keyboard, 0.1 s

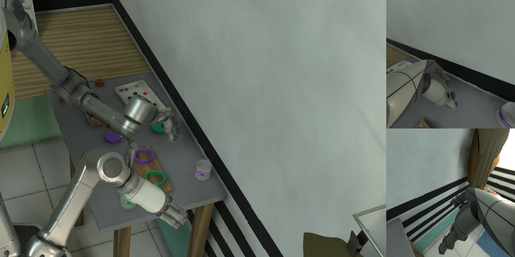R 60 1148 940, 30 86 40, 80 0 -60, 104, tips 9 -10 133, 25 112 135, 7 113 135, -11 113 131. L 98 1294 1371, 47 87 -14, -24 -2 -97, 7, tips 17 -34 123, 18 -67 124, 7 -47 80, -11 -43 71. Camera 2162, 8 67 74, 99 -12 0

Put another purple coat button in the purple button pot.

L> a15 f1 w18 q2 j1 x1
